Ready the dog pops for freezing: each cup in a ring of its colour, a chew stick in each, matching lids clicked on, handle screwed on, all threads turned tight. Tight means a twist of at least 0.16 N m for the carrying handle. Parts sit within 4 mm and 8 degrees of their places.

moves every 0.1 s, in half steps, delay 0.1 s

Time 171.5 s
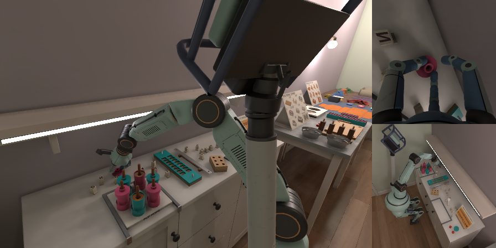C522 R426635435460584537530473592033t500476646i521512647m479513647e523541385

Ri498499500m501499500
Rt500501500i497499499m503498499
Rt500501500i497499499
R499500502
hold
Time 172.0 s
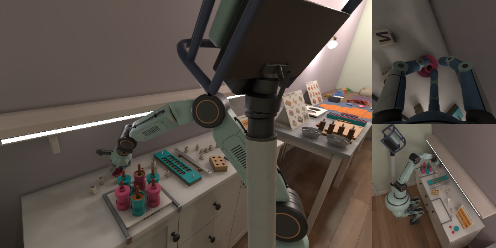C522 R426635435460584537530473592023t500480646i516510646m483510646e523541385

R500498500t500501500
R501494498m502498499
R503486497t500502499
R508480494m502498499
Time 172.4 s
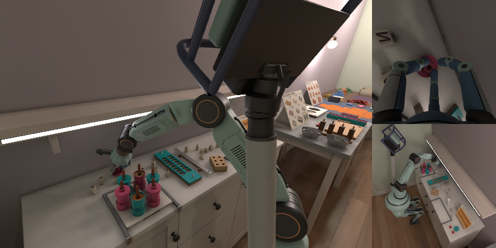C522 R426635435461584537530473592022t500480646i515509646m483510646e523541385

R512472489
R516462484
R524450476i499499500
R533436469
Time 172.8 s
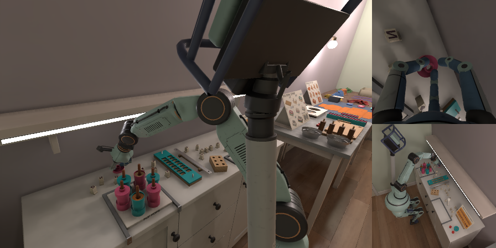C522 R428629433460584537530473592022t500481646i515509646m484510646e527537383

R543424464500498500500
R549422459500496500500
R555424455501494498500
R557426453499494497500
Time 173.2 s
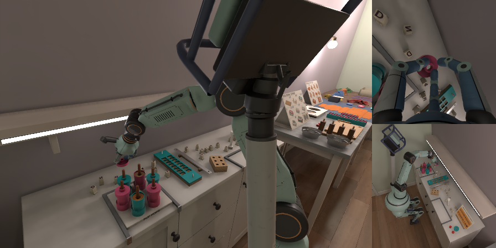C522 R437613425459584537528473592021t500481646i514508646m484510646e539528378

R562434453498492499500
R566444452500490500500
R565466456501490498500
R557488462499490497500
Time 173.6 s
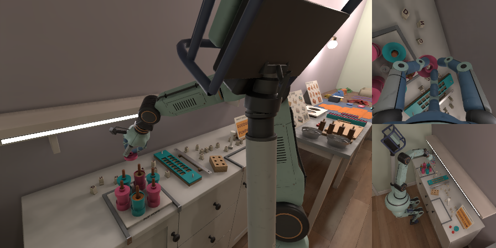C522 R450599415457583535523473593021t500481646i514508646m484510646e557520372

R535510476498492499500
R514520490
R503516499
hold
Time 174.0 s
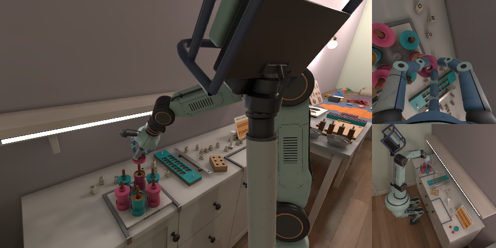C522 R459599409456584532517473595021t500481646i514508646m484510646e566518369

hold
hold
hold
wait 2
R498516499497500501500
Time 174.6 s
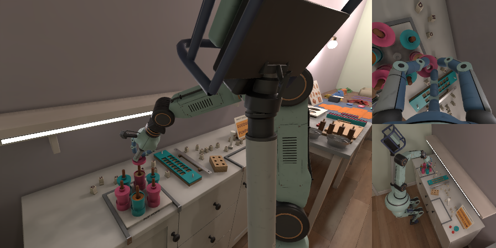C522 R459600409456584532517473595021t500481646i514508646m484510646e566518369

R498530499496500501500
R497532501496500501500
R498530499
R500540500
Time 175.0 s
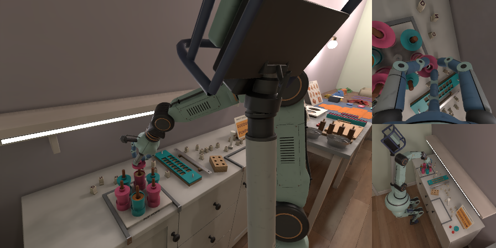C522 R458606409455584530518476595021t500481646i514508646m484510646e564518370

R500552500
R500546500
R500534500
R499526502
